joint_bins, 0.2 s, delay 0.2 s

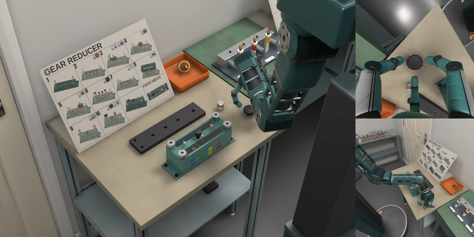R joints 22 12 78 -30 -63 -129, 451 -202 48, 0 0 -100, -41 91 0, 56, tips 0 -36 152, 31 18 152, -32 18 152. Torso joints 824. Base. Camera -499 666 1243, 61 -36 -71, -53 -85 -1

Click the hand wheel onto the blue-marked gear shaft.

128 128 128 128 128 127 96 128 128 128 128 128 128 128 128 128 128 128 128 128
